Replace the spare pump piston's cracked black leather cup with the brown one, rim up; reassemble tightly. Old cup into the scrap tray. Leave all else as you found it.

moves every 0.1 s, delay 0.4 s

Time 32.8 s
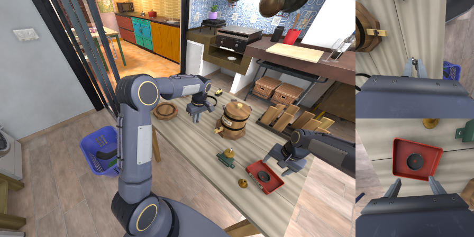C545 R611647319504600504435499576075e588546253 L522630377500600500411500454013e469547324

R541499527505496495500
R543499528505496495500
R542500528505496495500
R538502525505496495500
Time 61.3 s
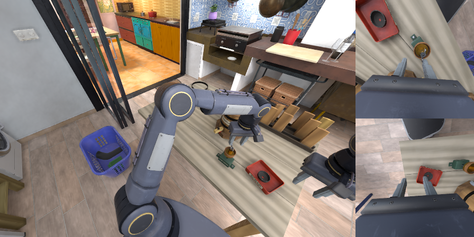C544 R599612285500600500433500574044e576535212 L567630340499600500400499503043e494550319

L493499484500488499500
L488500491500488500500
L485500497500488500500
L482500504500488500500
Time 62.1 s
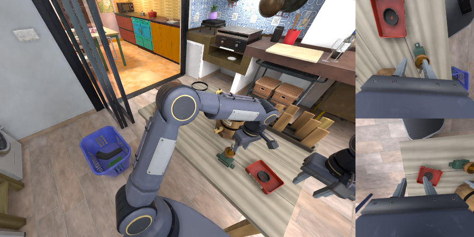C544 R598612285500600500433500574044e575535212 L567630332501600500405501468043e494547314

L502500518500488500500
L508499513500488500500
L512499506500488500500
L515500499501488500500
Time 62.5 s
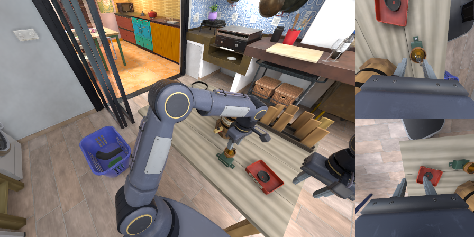C544 R599612285500600500433500574044e576535212 L562630338500600500413500451043e491546314

L515500492501488499500
L510499487500489499500
L506499484500488500500e503499495
L499500484500488500500
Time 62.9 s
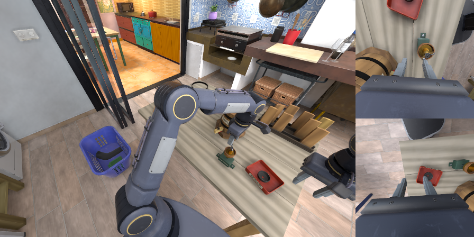C544 R599612285500600500433500574044e576535212 L564630344500600499424499436043e495549316

L492500487500488500500
L485499491500488500500
L480499495500488500500
L478499503500488500500
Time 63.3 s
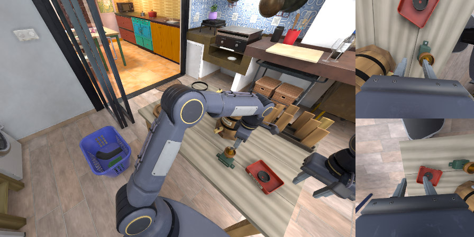C544 R599612285500600500433500574044e576535212 L569630339500600500437500423043e499549313

L478500509500488500500
L481500514500488500500
L487499516500488500500
L496499515500489500500
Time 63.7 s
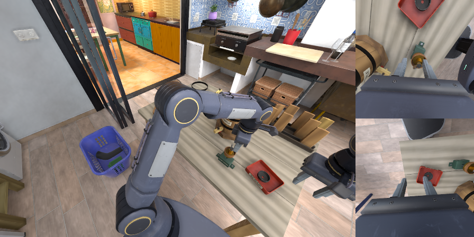C544 R598612285500600500433500574044e575535212 L564630336500600500452500413043e494545310

L503500514500489500500
L510500511500488500500
L515499506500488500500
L516499498500488500500
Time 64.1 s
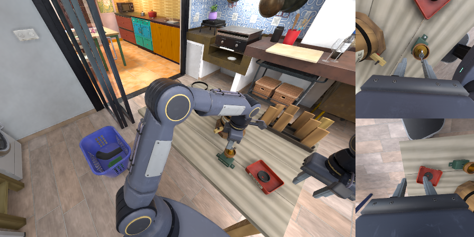C544 R599612285500600500433500574044e576535212 L557630341500600500468500405043e490544311

L514498494501489499500
L505493497501493499500
L495488499
L489490485500500500500
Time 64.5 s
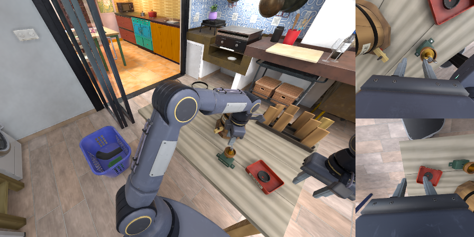C544 R599612285500600500433500574044e576535212 L561630345500600500486500401043e495546312

L487496469
L491503473
L496508486
L499513496
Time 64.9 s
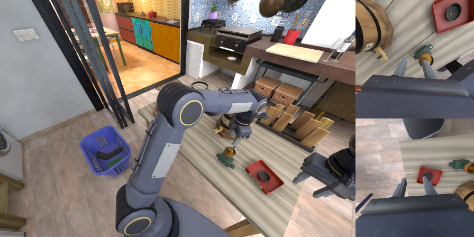C544 R599612285500600500433500574044e575535212 L564628344500600500497500400043e496546310

L500515499
L499510499
hold
hold
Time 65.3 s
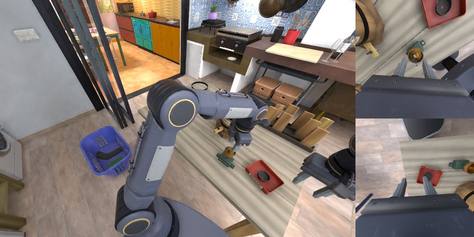C544 R599612285500600500433500574044e576535212 L560629335500600501496501400043e493542306

L499499500500500500460
L499499500500500500460
L499499500500500500460
hold
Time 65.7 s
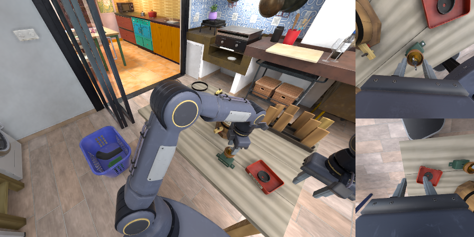C544 R599612285500600500433500574044e576535212 L560633335500600500496500400043e494543306

L499499499500500500466
hold
L499500500
hold
hold
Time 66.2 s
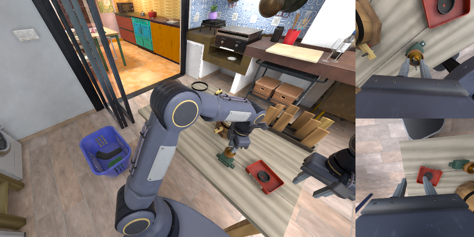C544 R599612285500600500433500574044e576535212 L560633335500600500496500400014e494543306

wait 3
L499500500500519500500
L499500500500539500500
L499500500500547500500e492505514
L499500500500547500500
L499500500500546500500
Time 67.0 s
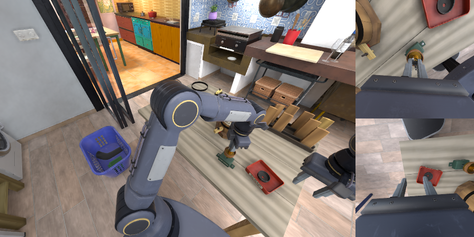C544 R599612285500600500433500574044e576535212 L560633335500600500496500400013e494543306

L499500500500547499500
L499500500500547499500
L499500500500547500500
L499500500500547500500
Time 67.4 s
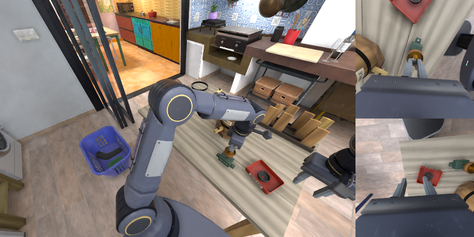C544 R599612285500600500433500574044e576535212 L560633335500600500438500422013e492545311

L499500500501545500500
L499500500501536500500
L499500500500526500500
L499500500500521500500
